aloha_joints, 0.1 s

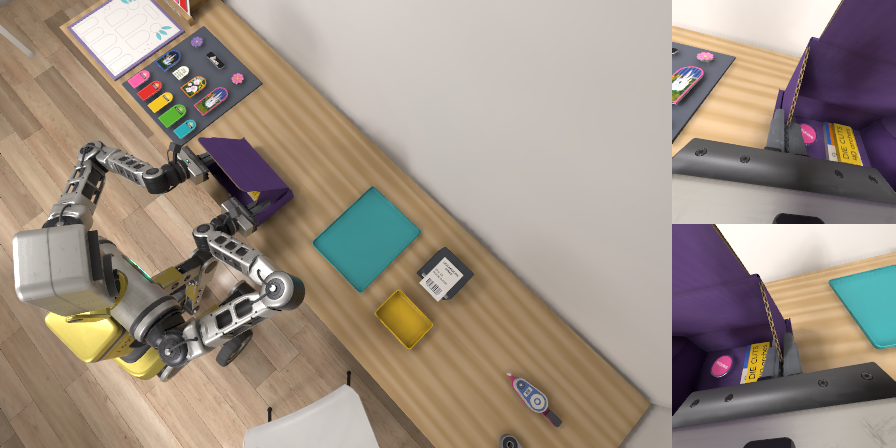R joints 109 29 -109 132 -145 97 113, 471 -99 116, 90 -12 -42, -13 -99 1, 3. L joints 61 45 -61 132 -161 83 65, 500 125 115, 90 -14 -42, -15 -99 0, 2. Torso joints 237. Base. Camera 343 -481 1130, 20 16 -97, 62 -78 0
[1.069, 0.784, -1.065, 2.312, -2.807, 1.441, 1.133, 0.02, 1.899, 0.498, -1.910, 2.297, -2.533, 1.694, 1.974, 0.02, 0.237, 0.000, 0.000, 0.000]

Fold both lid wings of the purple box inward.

[1.074, 0.780, -1.065, 2.308, -2.798, 1.449, 1.129, 0.03, 1.898, 0.501, -1.909, 2.296, -2.525, 1.687, 1.970, 0.03, 0.237, 0.000, 0.000, 0.000]
